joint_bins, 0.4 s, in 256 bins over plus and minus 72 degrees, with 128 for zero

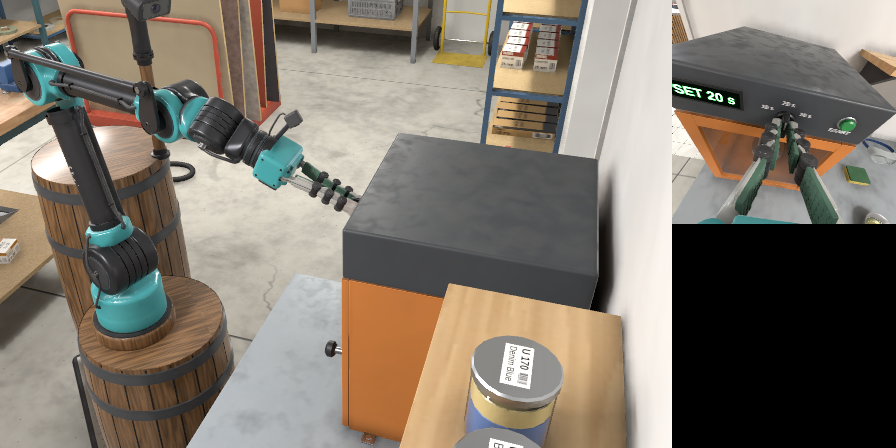R joints -27 -14 87 35 30 -39, 721 297 1283, 64 64 -41, 71 -71 0, 9. Camera 1554 -138 1860, -75 37 -55, 45 89 -1

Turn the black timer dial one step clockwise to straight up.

128 128 128 129 129 127 74
